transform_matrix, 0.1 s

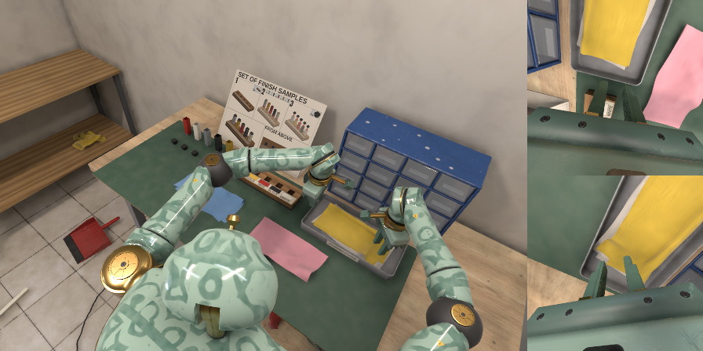R 613 -159 82, -3 2 -100, 74 67 -1, 29. L 615 71 122, 15 0 -99, -99 2 -15, 25. Base. Camera -14 -140 884, 58 38 -72, 59 -80 5
right matrix: -0.673 0.739 -0.026 0.613 0.739 0.673 0.018 -0.159 0.031 -0.007 -1.000 0.082; gripper: 0.029
left matrix: -0.023 -0.988 0.150 0.615 -1.000 0.022 -0.004 0.071 0.001 -0.150 -0.989 0.122; gripper: 0.025
base: 0.000 0.000 0.000

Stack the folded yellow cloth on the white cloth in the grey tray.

right matrix: -0.786 0.618 -0.020 0.612 0.617 0.787 0.015 -0.152 0.025 0.000 -1.000 0.082; gripper: 0.032
left matrix: -0.022 -0.991 0.134 0.607 -1.000 0.022 -0.004 0.081 0.001 -0.135 -0.991 0.127
